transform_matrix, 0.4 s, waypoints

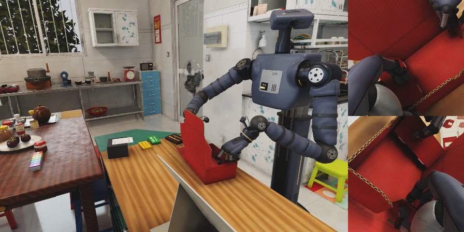R 517 -96 776, 17 -1 -99, 14 99 1, 0, tips 22 39 107, 19 52 109, 6 46 61, -10 43 56, -22 42 50. L 454 91 806, 0 -14 -99, -96 28 -4, 57, tips 15 -10 125, 24 -82 126, 7 -83 125, -10 -40 65, -21 -40 57. Base. Camera 1054 769 1299, -42 -86 -29, -89 45 -3
right matrix: -0.976 0.140 0.169 0.517 0.140 0.990 -0.011 -0.096 -0.169 0.013 -0.985 0.776; gripper: 0.000; thumb: 0.022 0.039 0.107; index: 0.019 0.052 0.109; middle: 0.006 0.046 0.061; ring: -0.010 0.043 0.056; little: -0.022 0.042 0.050
left matrix: -0.281 -0.960 0.004 0.454 -0.951 0.278 -0.137 0.091 0.131 -0.042 -0.991 0.806; gripper: 0.057; thumb: 0.015 -0.010 0.125; index: 0.024 -0.082 0.126; middle: 0.007 -0.083 0.125; ring: -0.010 -0.040 0.065; little: -0.021 -0.040 0.057
base: 0.000 0.000 0.000

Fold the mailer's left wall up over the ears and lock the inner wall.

right matrix: -0.977 0.133 0.164 0.517 0.133 0.991 -0.012 -0.095 -0.164 0.010 -0.986 0.771; thumb: 0.023 0.060 0.090; index: 0.024 0.033 0.094; middle: 0.006 0.045 0.063; little: -0.021 0.041 0.052
left matrix: -0.285 -0.946 -0.153 0.455 -0.958 0.288 0.006 0.090 0.038 0.149 -0.988 0.798; gripper: 0.076; thumb: 0.015 -0.003 0.124; index: 0.024 -0.091 0.126; middle: 0.006 -0.097 0.125; ring: -0.010 -0.040 0.066; little: -0.021 -0.040 0.059
base: 0.000 0.000 0.001
